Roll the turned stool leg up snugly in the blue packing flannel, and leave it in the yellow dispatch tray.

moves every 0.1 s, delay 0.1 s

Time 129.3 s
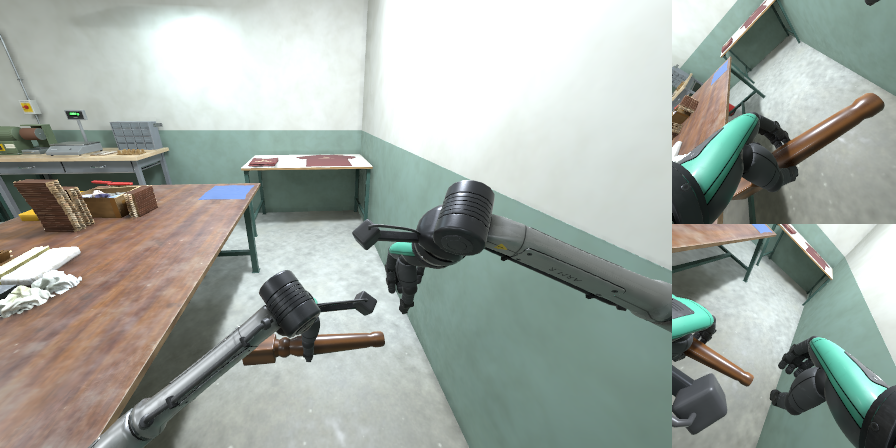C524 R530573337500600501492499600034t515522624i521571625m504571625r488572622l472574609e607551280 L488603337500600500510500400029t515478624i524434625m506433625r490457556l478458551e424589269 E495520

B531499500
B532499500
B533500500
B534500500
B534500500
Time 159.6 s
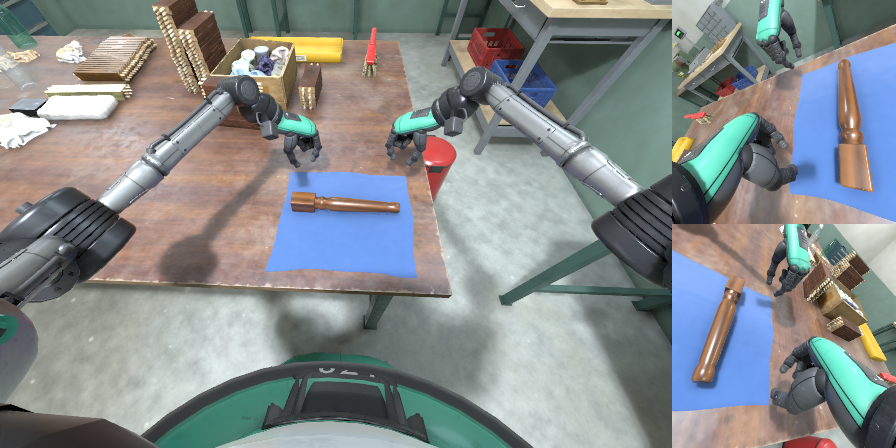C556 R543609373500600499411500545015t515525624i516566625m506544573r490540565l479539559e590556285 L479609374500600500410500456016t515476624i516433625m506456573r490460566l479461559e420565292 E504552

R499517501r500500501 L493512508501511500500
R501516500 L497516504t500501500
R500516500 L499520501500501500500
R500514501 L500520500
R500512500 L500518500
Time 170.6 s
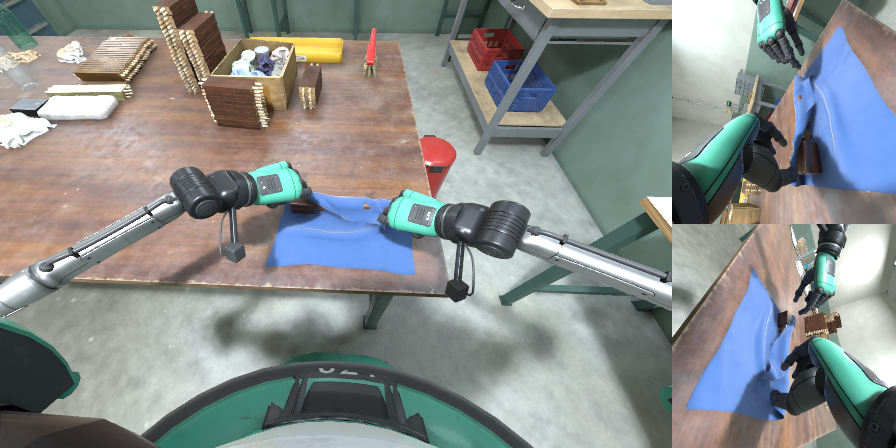C556 R535612325503589546406487532020t515522624i515572626m506543574r490540566l478539559e621557245 L477607343504586551404518478020t515478624i515429625m506457574r490460566l479461560e390569258 E504552

R504504482476493500500 L517495535476508503500
R503504482477493500500 L517495535476509504500
R503505483479494500500 L517498534477508504500
R502509486486496500500 L514507528482506503500
R501513488493498500500 L510516520489503502500
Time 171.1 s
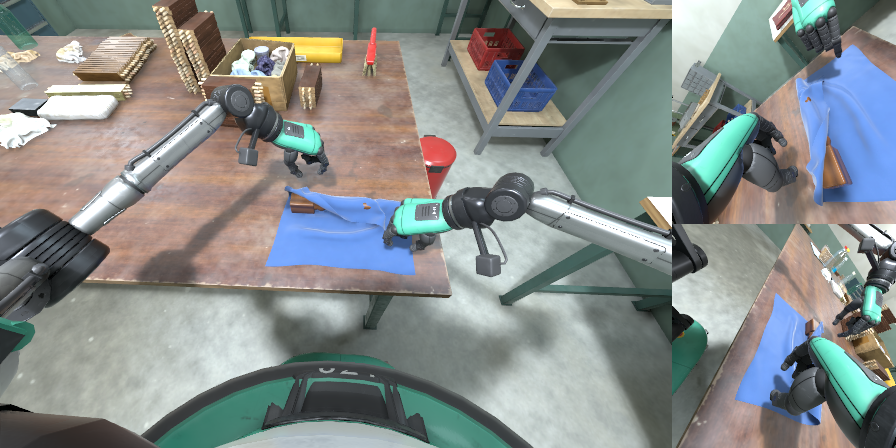C556 R536615314499600507403498524020t515522624i515572626m506543574r490540566l478539559e620554250 L485606361502599511401503487020t515478624i515429625m506457574r490460566l479461560e414567287 E504552

R499515489497499500500 L505521510495501501500
R498515489 L501520501
R499512492 L495512490
R500508495e501499499 L491503481
R500504497e501498501 L489499475
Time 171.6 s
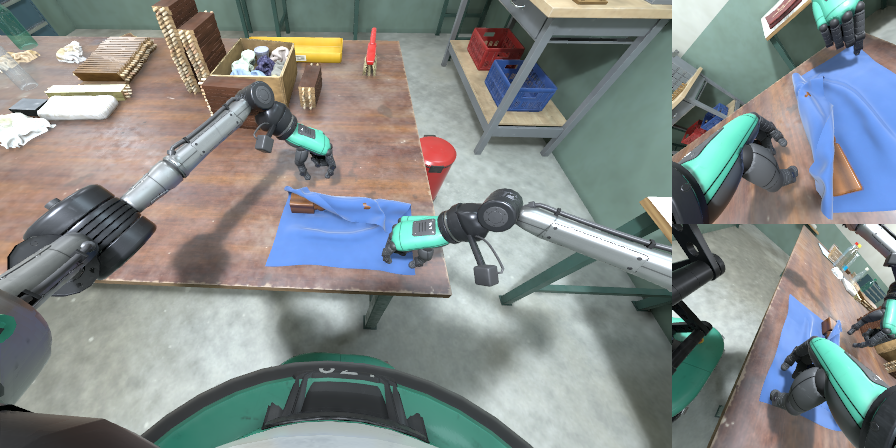C556 R536623308499600500402499522020t515522624i515572626m506543574r490540566l478539559e620556249 L487614364500600500401500490020t515478624i515429625m506457574r490460566l479461560e423567292 E504552

L489499473
L489499473
L489499474
L489502474
L489505474
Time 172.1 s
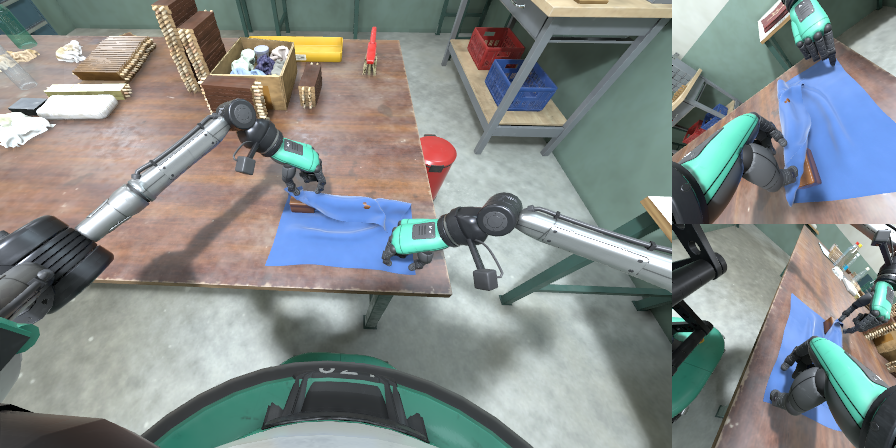C556 R536624307499600500402499522020t515522624i515572626m506543574r490540566l478539559e620555249 L482613350500600501401500490020t515478624i515429625m506457574r490460566l479461560e410570282 E504552

L489507474
L489507472
L488504466500502500500
L486499462500503500500e473489476
L486496460
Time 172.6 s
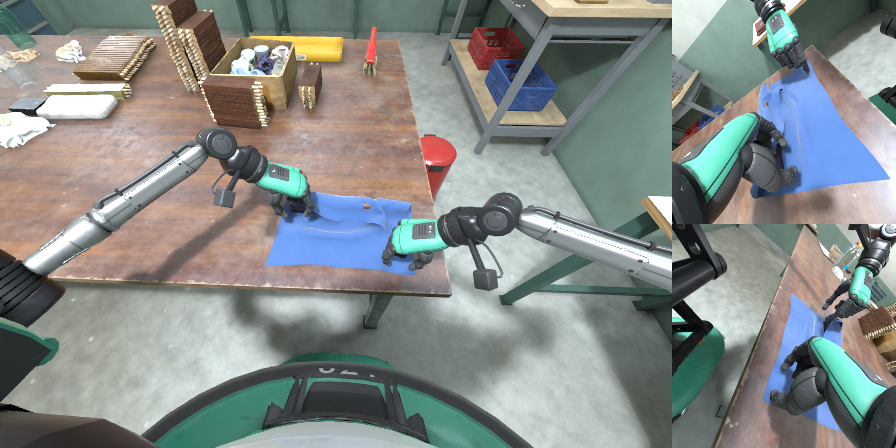C556 R536624307499600500402499522020t515522624i515572626m506543574r490540566l478539559e620555249 L476616334500600501400500491020t515478624i515429625m506457574r490460566l479461560e398570271 E504552

L487497461499502500500
L491503469499502500500
L494509479
L497514486
L499516490
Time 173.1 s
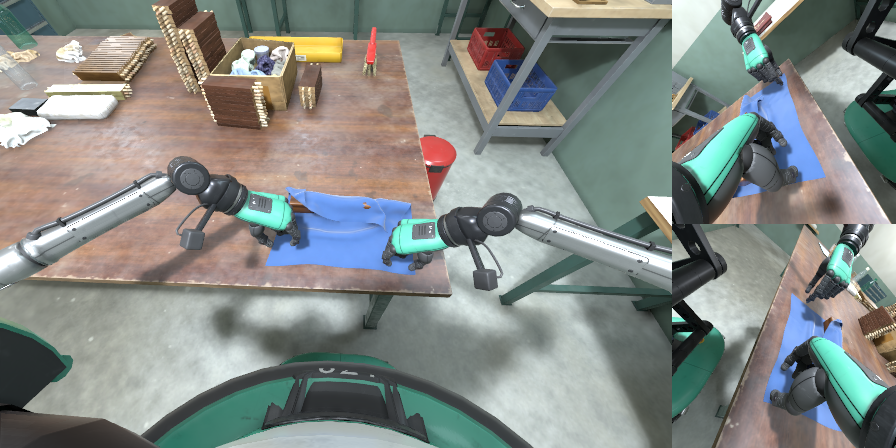C556 R536624307499600500402499522020t515522624i515572626m506543574r490540566l478539559e620555250 L470617316500600500400500494020t515478624i515429625m506457574r490460566l479461560e387564260 E504552

L500514493
L500510494
hold
hold
hold
